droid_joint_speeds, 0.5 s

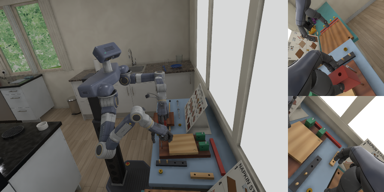R joints 83 52 -54 115 62 -96 -2, 413 -362 242, 0 0 -100, 98 17 0, 71, tips 15 3 124, 24 90 125, 7 89 125, -10 40 66, -21 39 60. L joints 6 85 -86 86 90 -57 -8, 401 -151 219, 0 1 -100, -5 100 1, 29, tips 15 -24 124, 24 -68 126, 6 -68 126, -10 -43 56, -22 -42 51. Torso joints 663. Base. Camera 502 -1082 887, -19 88 -43, 98 15 -13

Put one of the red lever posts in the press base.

[0.00, 0.00, 0.00, 0.00, 0.00, 0.00, 0.00, 0.25, 0.000, 0.000, 0.000, 0.000, 0.000, 0.000, 0.000, 0.000, 0.000, 0.000, 0.000, 0.000, 0.000, 0.000, 0.000, 0.00, -0.05, -0.03, -0.01, -0.04, 0.03, -0.01, 0.85, 0.000, 0.000, 0.000, 0.000, 0.000, 0.000, 0.000, 0.000, 0.000, 0.000, 0.000, 0.000, 0.000, 0.000, 0.000, 0.000, 0.000, 0.000, 0.000]
